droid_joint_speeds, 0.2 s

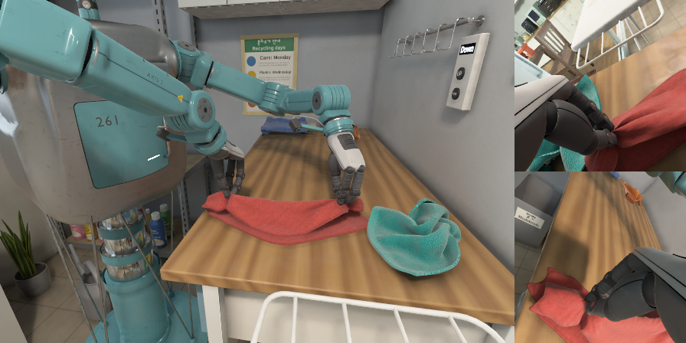R joints 106 9 -117 106 83 -27 12, 361 94 905, 0 0 -100, 1 100 0, 0, tips 15 39 125, 22 49 125, 6 50 125. L joints 66 42 -58 87 67 -60 -1, 591 199 905, 0 0 -100, -79 62 0, 0, tips 16 -35 125, 21 -49 125, 8 -50 125. Torso joints 295. Base. Camera 741 -319 1163, -55 76 -36, 81 58 -2

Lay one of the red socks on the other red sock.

[-0.30, -0.04, 0.11, -0.11, -0.30, -0.14, 0.08, 1.00, 0.000, 0.000, 0.000, 0.000, 0.000, 0.000, 0.000, 0.000, 0.000, -0.12, 0.05, -0.01, -0.04, 0.00, 0.14, -0.09, 1.00, 0.000, 0.000, 0.000, 0.000, 0.000, 0.000, 0.000, 0.000, 0.000, -0.004, 0.000, 0.000, 0.00]
